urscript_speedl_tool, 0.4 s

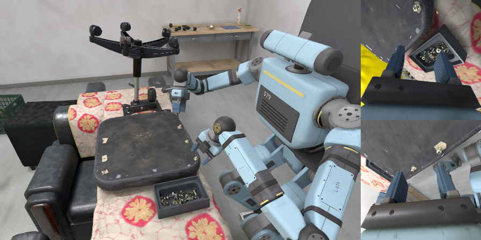R -9 570 994, -7 92 -38, 39 37 84, 56. L 79 593 680, -42 89 19, 61 43 -66, 57. Camera 753, 0 54 84, 100 0 0

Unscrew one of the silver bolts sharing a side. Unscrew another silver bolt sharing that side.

speedl(in_tool([0.002, 0.032, 0.050, -0.53, 0.28, 1.14]), a=5) # right
rq_move(127) # right
speedl(in_tool([0.068, -0.090, 0.037, -0.48, 0.47, 1.83]), a=5) # left
rq_move(125) # left
